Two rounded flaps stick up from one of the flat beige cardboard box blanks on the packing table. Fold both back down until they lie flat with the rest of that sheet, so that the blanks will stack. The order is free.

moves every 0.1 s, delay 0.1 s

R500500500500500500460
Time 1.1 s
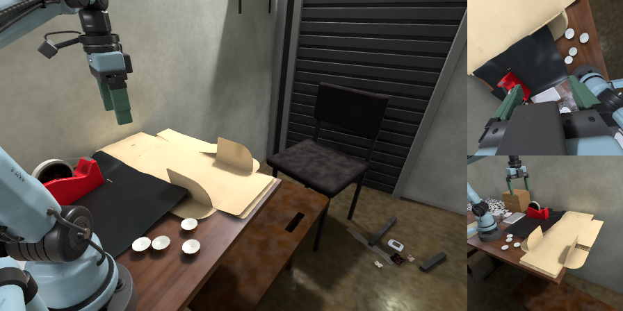C529 R437551383500600500560500420094

R507510504498498502460
R518526510496495504460
R526537515494493505460
R528540516494492506460
R527540516494492506460
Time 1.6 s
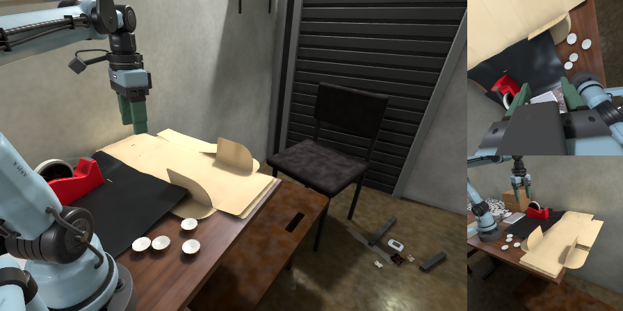C529 R446564388493599492567499426054

R527540516494492506460
R527540516493493506460
R526541516493493506460
R525541516494492505500
R524542517494492505500
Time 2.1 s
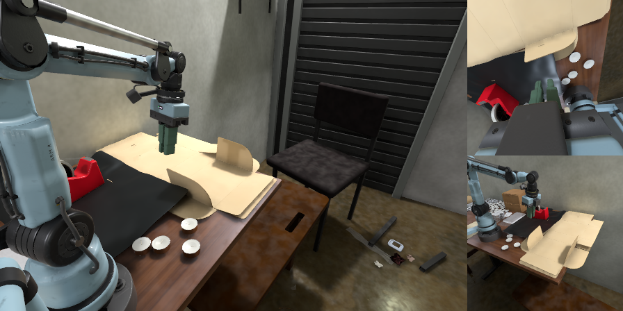C529 R459586397484596479577499436000

R520539515494493506500
R516535513494492506500
R510524509495494504500
hold
R501502501
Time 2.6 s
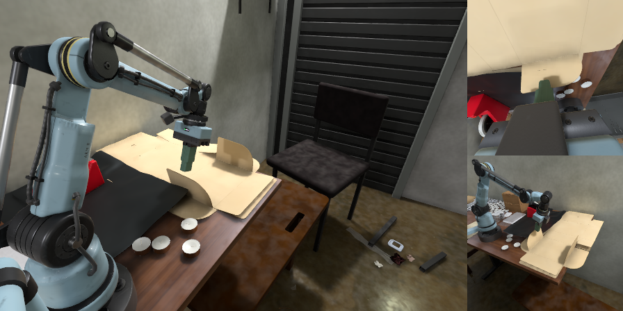C529 R466600402479593469583500445000

hold
hold
R495500493
R487501481
R481505472
R479511469
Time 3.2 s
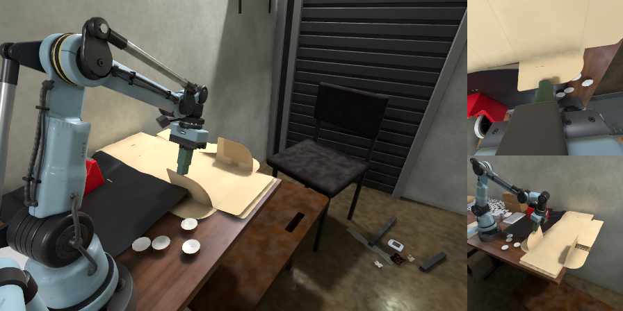C529 R462601395480593469583500445000

R480519471
R482527474
R487531480
R491532486
R495527493
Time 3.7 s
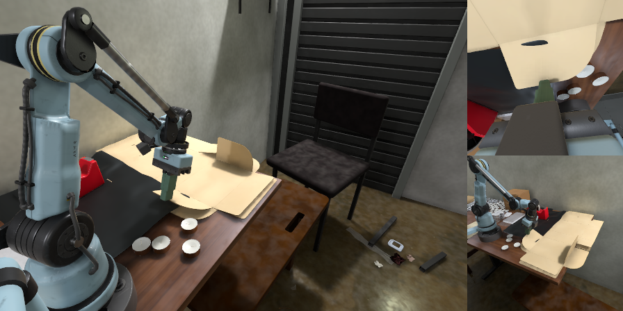C529 R454615383480593469583500445000

R498519497
R499510499
R500504500
hold
hold
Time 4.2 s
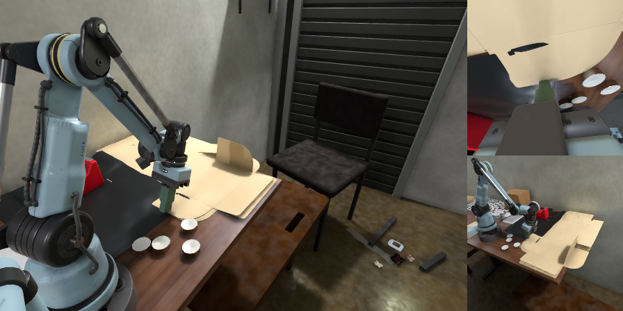C529 R453620383479593469583500445000

hold
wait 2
R504486506506500497500
R510472515511500493500
R519468527514500491500
R526472538514500490500
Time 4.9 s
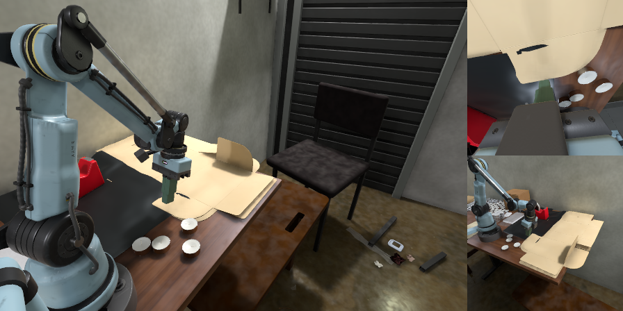C529 R457611389487597481583500445000

R531477546514500490500
R533483550514500490500
R534488551514500491500
R535491552514500490500
R535493552514500490500
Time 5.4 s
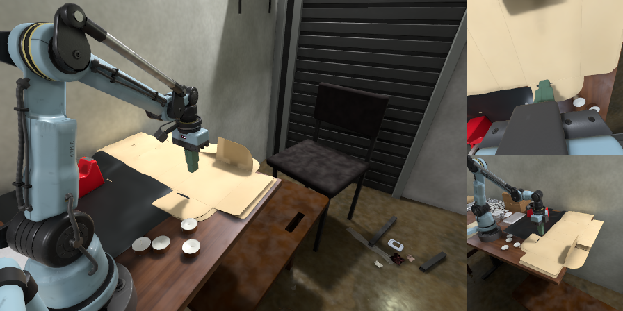C529 R474603413503600505583500445000

R535495552515500490500
R535496552515500491500
R535497551515500490500
R531498546514500490500
R526498539514500491500
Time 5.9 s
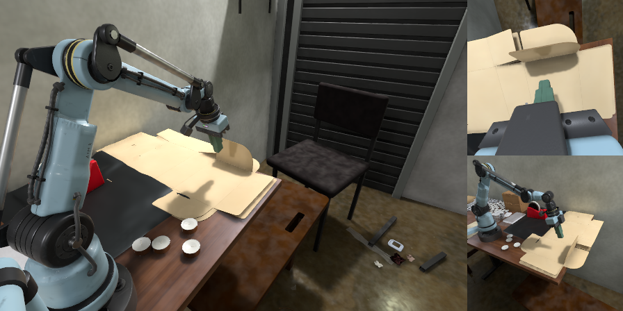C529 R491600439520594529583500445000

R515499523509500494500
R506500509
R501501502
hold
R501501502
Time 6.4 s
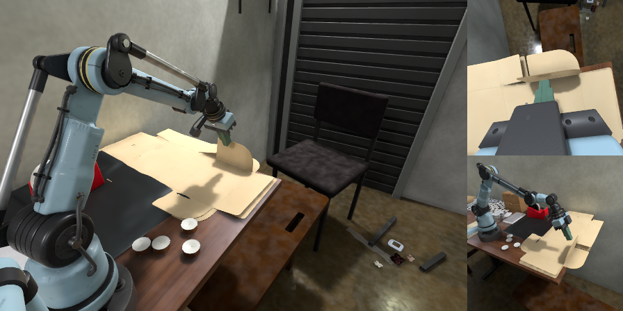C529 R495600445524590536583500445000

R508501512
R515503523
R520508529
R521515531
R520523528
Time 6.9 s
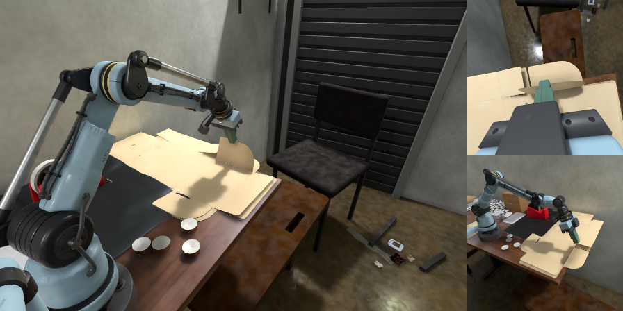C529 R502603457524590536583500444000

R516529524
R511533517
R507532511
R504525505
R501516502
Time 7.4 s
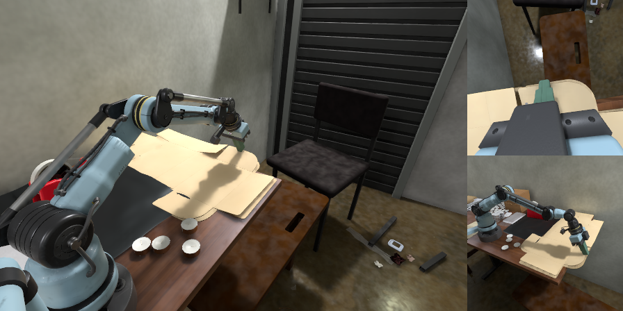C529 R508618465524590536583500444000

R500508500
hold
hold
hold
R499486499500500500540
R498471497500500500540
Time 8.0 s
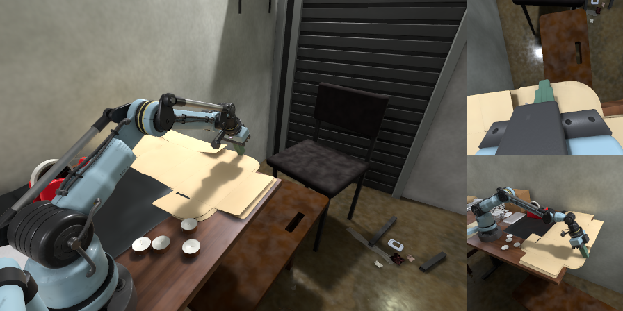C529 R508619465524590536583500444000

R494459492500500500540
R491456487500500500540
R488455482500500500540
R486458479500500500540
R485464478500500500540
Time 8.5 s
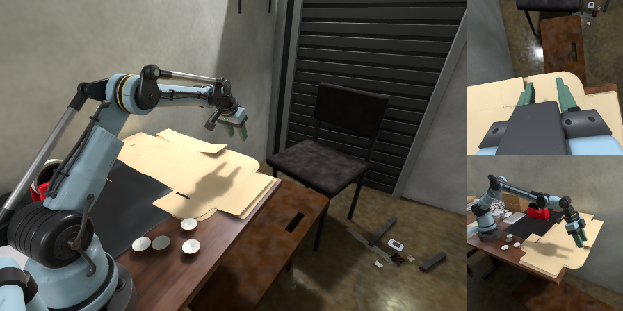C529 R503597457524590536583500445059

R487472481500500500535
R493484489
R497494496
hold
R500501500
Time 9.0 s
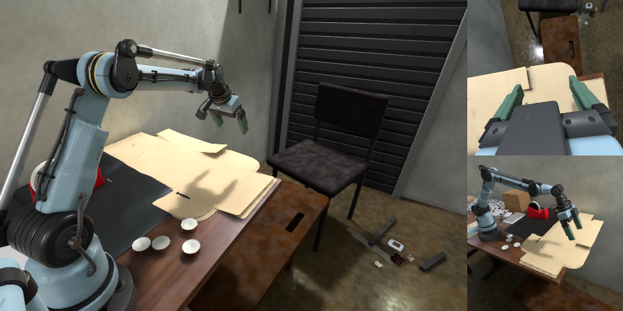C529 R499589452524590536583500445094

hold
hold
hold
hold
hold
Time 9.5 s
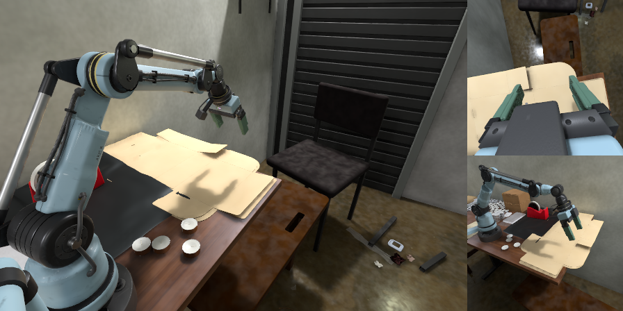C529 R499589452524590536583500445094

hold
hold
hold
hold
hold
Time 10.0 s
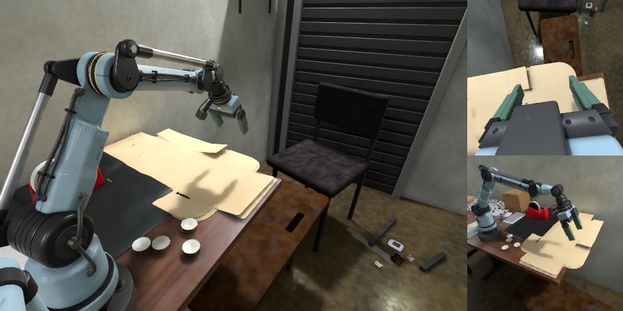C529 R499589452524590536583500445094

done
